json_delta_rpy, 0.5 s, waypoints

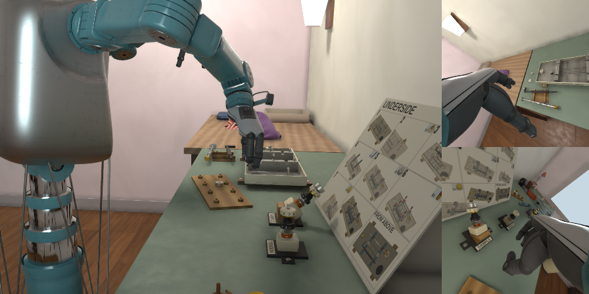R 232 -568 118, 0 -1 -100, -57 -82 1, 19, tips 17 23 107, 17 71 108, 6 44 74. L 464 -91 347, 0 0 -100, -100 0 0, 96, tips 15 12 123, 21 -106 124, 4 -106 125. Base. Camera -416 -1132 332, 69 70 -19, 72 -70 2

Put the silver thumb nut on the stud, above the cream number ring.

{"right": {"position": {"x": 83.0, "y": 168.8, "z": -15.4}, "rotation": {"roll": 0.6, "pitch": 0.3, "yaw": 34.8}, "thumb": {"thumb_x": -0.2, "thumb_y": -0.1, "thumb_z": 0.0}, "index": {"index_x": -0.2, "index_y": 0.2, "index_z": 0.3}, "middle": {"middle_x": 0.0, "middle_y": -0.2, "middle_z": 0.5}}, "left": {"position": {"x": 0.0, "y": -0.1, "z": 0.1}}, "base": {"forward": -0.1, "left": 0.2, "turn_left": 0.0}}
